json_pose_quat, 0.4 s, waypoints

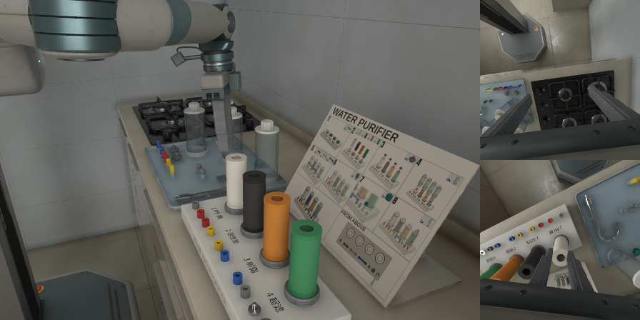R 509 -426 221, 6 -4 -100, 55 84 0, 32. L 381 414 452, 0 0 -100, 0 100 0, 128. Base. Camera 239 -1180 532, 34 85 -40, 93 -38 -1
{"right": {"position": [0.509, -0.426, 0.221], "rotation": [0.033, 0.286, 0.958, -0.012], "gripper": 0.032}, "left": {"position": [0.381, 0.414, 0.452], "rotation": [0.001, 0.001, -1.000, -0.001], "gripper": 0.128}, "base": [0.000, 0.000, 0.000]}

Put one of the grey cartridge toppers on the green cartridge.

{"right": {"position": [0.498, -0.258, 0.192], "rotation": [0.048, 0.243, 0.969, -0.012]}, "left": {"rotation": [0.000, 0.001, -1.000, 0.000]}}
